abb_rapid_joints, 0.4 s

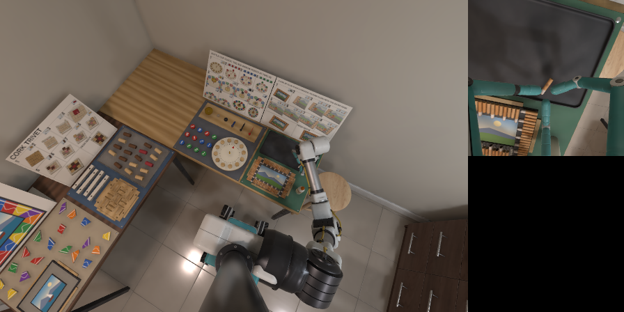R joints 26 20 -36 94 32 -103 148, 537 -179 9, -1 0 -100, -37 -93 0, 18, tips 0 -15 168, 14 8 167, -14 8 167. Torso joints 485. Camera 28 15 1178, 33 15 -93, 39 -92 0
MoveAbsJ [25.7,20.4,-36.0,94.2,31.5,-103.2,147.8], vmax, fine, tool0;
g_MoveTo 18.1;
Set_thumb [0.0,-15.1,167.5];
Set_index [13.6,7.7,167.5];
Set_middle [-13.6,7.6,167.5];
Set_torso [484.9];

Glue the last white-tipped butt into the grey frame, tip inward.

MoveAbsJ [25.5,19.8,-35.5,93.4,30.4,-102.7,150.0], vmax, fine, tool0;
g_MoveTo 17.9;
Set_thumb [0.0,-15.9,167.2];
Set_index [13.7,8.0,167.5];
Set_middle [-13.5,7.9,167.5];
